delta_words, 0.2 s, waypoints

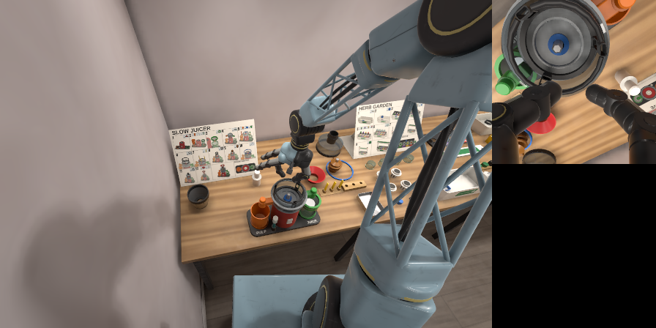R 171 712 546, -4 100 3, -90 -5 43, 26, tips 0 -26 175, 30 124 157, 0 24 178, -30 124 157. Base. Camera 984, 0 76 65, 100 0 0

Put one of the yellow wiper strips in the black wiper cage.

R right 55 down 6 away 22 cw 10 close 1t500500500i500500500m500500500r500500500 B500500500
